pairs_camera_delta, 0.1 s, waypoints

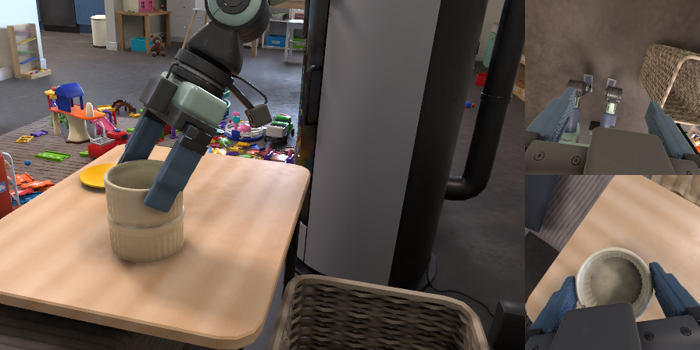R -136 7 533, -49 87 6, -53 -35 77, 94. L 515 -11 231, -5 92 39, -98 -13 18, 94. Camera 902, 5 -92 -39

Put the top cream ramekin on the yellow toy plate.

R: position x=+0 y=+1 z=+0 rotation rx=+0.0 ry=+0.0 rz=+0.1
